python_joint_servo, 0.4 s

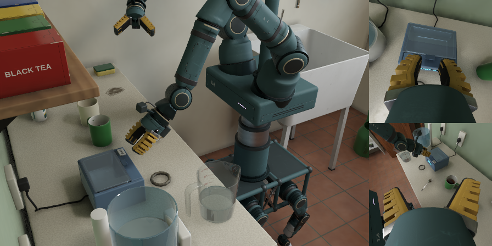R joints 7 8 -1 120 58 46 61, 511 -142 1219, 40 77 -49, 90 -43 5, 87. L joints -20 44 -34 110 162 22 16, 670 223 1015, 77 -1 -64, 0 -100 1, 36. Torso joints 167. Camera 964 1108 1687, -39 -74 -54, -88 47 -1
right.servo_j([0.126, 0.135, -0.019, 2.088, 1.013, 0.808, 1.065])
right.gripper.move(0.087)
left.servo_j([-0.354, 0.768, -0.598, 1.923, 2.834, 0.382, 0.271])
left.gripper.move(0.036)
torso.move(0.167)

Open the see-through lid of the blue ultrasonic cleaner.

right.servo_j([0.126, 0.134, -0.019, 2.087, 1.011, 0.809, 1.068])
left.servo_j([-0.376, 0.795, -0.627, 1.907, 2.808, 0.384, 0.321])
left.gripper.move(0.033)
